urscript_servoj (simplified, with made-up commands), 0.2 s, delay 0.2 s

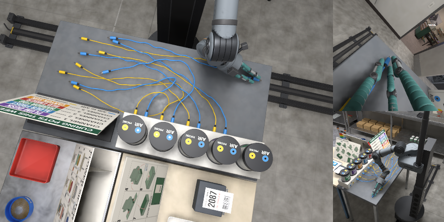R joints -55 45 113 102 -35 -87 81, 320 408 23, 8 86 -51, 5 50 86, 26. Torso joints 950. Base. Camera 773 46 1058, -20 -1 -98, -19 98 3
servoj([-0.9607, 0.7896, 1.9654, 1.7745, -0.6161, -1.5145, 1.4090])
rq_move(203)
set_torso([0.950])
set_base([0.000, 0.000, 0.0000])

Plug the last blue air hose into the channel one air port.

servoj([-0.9590, 0.7847, 1.9814, 1.7465, -0.6191, -1.5083, 1.4187])
rq_move(254)
set_base([0.000, 0.000, 0.0001])
